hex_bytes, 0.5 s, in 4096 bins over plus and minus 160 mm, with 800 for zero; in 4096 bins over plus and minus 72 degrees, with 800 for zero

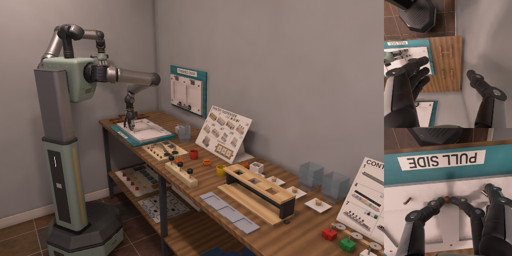R -482 748 2206, -2 100 5, -55 -5 83, 8, tips 0 -15 144, 23 78 145, 0 11 146, -23 87 141. L -754 340 2528, 0 100 -1, -43 1 90, 76, tips 0 48 145, 23 -46 147, 0 -46 146, -23 -46 147. Base. Camera 1619, 0 32 95, 100 0 0

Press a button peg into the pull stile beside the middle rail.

8047FE71E84B813801E5380079A8188008207F080088B82780080D7F97FC7FB7FF80080080064B800800800800800800800800800800800800800800800
